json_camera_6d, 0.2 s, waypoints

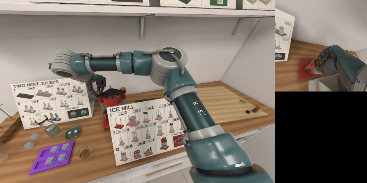R -217 2 502, -1 79 61, 28 -58 76, 20, tips 16 29 124, 24 62 125, 6 65 126, -10 42 56, -22 42 51. Base. Head -14 37. Camera 573, 0 -79 -61
{"arm": {"position": [-0.217, 0.002, 0.502], "rotation": [-0.959, -0.177, 0.221, 0.283, -0.581, 0.763], "gripper": 0.020, "thumb": [0.016, 0.029, 0.124], "index": [0.024, 0.062, 0.125], "middle": [0.006, 0.065, 0.126], "ring": [-0.010, 0.042, 0.056], "little": [-0.022, 0.042, 0.051]}, "base": [0.000, 0.000, 0.000], "head": [-0.250, 0.650]}

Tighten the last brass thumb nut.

{"arm": {"position": [-0.218, 0.004, 0.503], "rotation": [-0.744, -0.410, 0.528, 0.669, -0.450, 0.592], "gripper": 0.005, "thumb": [0.017, 0.049, 0.118], "index": [0.022, 0.053, 0.122], "middle": [0.006, 0.053, 0.121], "ring": [-0.011, 0.043, 0.056], "little": [-0.021, 0.041, 0.052]}, "base": [0.000, 0.000, 0.000], "head": [-0.249, 0.650]}
